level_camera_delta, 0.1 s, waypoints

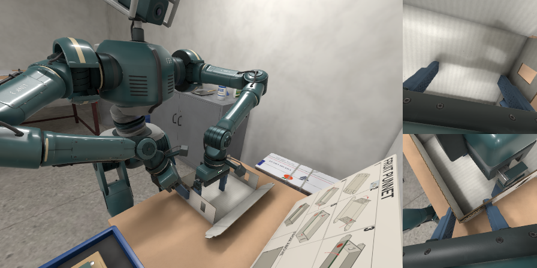R -19 413 479, 55 80 23, 39 0 -92, 52. L 69 431 480, 1 100 -1, -71 0 -70, 110. Base. Camera 1274, 4 41 91, 100 -9 0

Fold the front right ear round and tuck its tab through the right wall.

R498500497501470498489 L496515500501501501499 B501501500
